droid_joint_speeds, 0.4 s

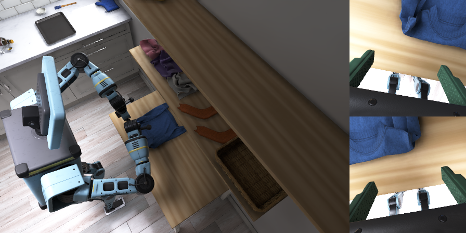R joints 82 27 -73 110 66 -100 76, 434 -89 946, 10 1 -99, 1 -100 -1, 100. L joints 119 26 -116 111 87 -67 84, 435 100 944, 11 1 -99, 0 -100 -1, 100. Torso joints 478. Base. Camera 322 -699 2236, 26 43 -87, 85 -53 -1

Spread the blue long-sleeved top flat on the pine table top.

[0.00, 0.03, -0.02, -0.04, -0.01, 0.12, -0.37, 0.19, -0.04, 0.03, 0.01, -0.04, -0.03, 0.07, -0.38, 0.19, 0.000, 0.000, 0.000, 0.000]
